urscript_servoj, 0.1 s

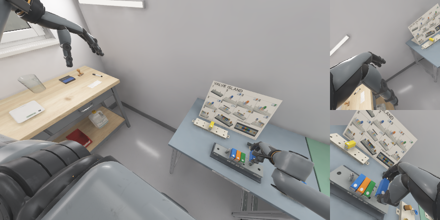R joints 47 79 -83 120 21 -47 87, 538 -249 141, 1 0 -100, 100 -3 1, 49, tips 16 14 123, 27 80 125, 6 81 124, -14 43 56. L joints -40 76 85 120 101 -98 11, 329 509 553, 0 0 -100, -100 0 0, 96, tips 17 13 122, 29 -106 123, 6 -107 125, -18 -107 121. Torso joints 815. Base. Camera 118 40 719, 58 35 -73, 51 -86 0
servoj([0.8222, 1.3845, -1.4460, 2.0874, 0.3702, -0.8190, 1.5188]) # right
rq_move(124) # right
set_thumb([0.016, 0.014, 0.123]) # right
set_index([0.027, 0.080, 0.125]) # right
set_middle([0.006, 0.081, 0.124]) # right
set_ring([-0.014, 0.043, 0.056]) # right
servoj([-0.6912, 1.3203, 1.4829, 2.0956, 1.7625, -1.7082, 0.1929]) # left
rq_move(0) # left
set_thumb([0.017, 0.013, 0.122]) # left
set_index([0.029, -0.106, 0.123]) # left
set_middle([0.006, -0.107, 0.125]) # left
set_ring([-0.018, -0.107, 0.121]) # left
set_torso([0.815])
set_base([0.000, 0.000, 0.0000])

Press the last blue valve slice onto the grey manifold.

servoj([0.7984, 1.3620, -1.4483, 2.0600, 0.3393, -0.8087, 1.5316]) # right
rq_move(162) # right
set_thumb([0.020, 0.054, 0.111]) # right
set_index([0.025, 0.059, 0.121]) # right
set_middle([0.006, 0.060, 0.118]) # right
set_ring([-0.013, 0.043, 0.056]) # right
servoj([-0.6911, 1.3191, 1.4834, 2.0961, 1.7623, -1.7085, 0.1922]) # left
set_base([0.000, 0.000, -0.0001])
